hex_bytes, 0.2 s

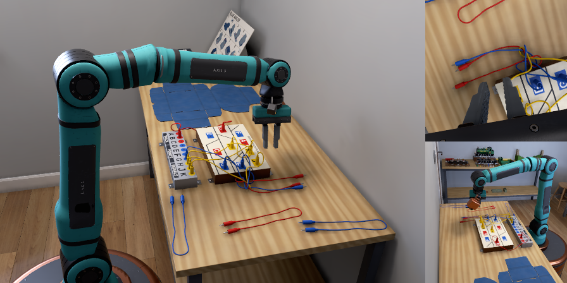R 188 659 1104, 2 97 -22, -100 0 -10, 22. Camera 1604, 0 51 86, 100 -1 0

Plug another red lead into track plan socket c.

7F87B97F774D80BB07CD6
